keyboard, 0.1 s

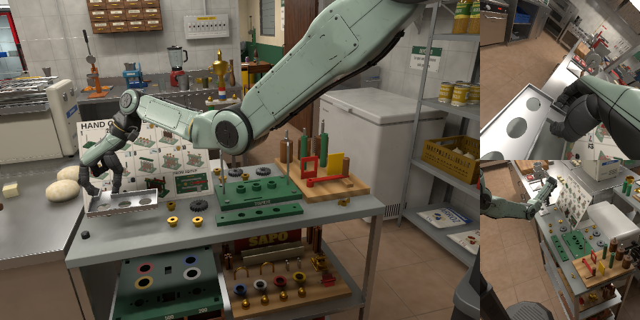R -402 413 806, 0 100 0, -98 0 -22, 30, tips 19 32 149, 30 81 150, 8 81 149, -14 52 67. Camera 515, -2 39 92, 100 5 0

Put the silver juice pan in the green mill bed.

> r8 s1 x14
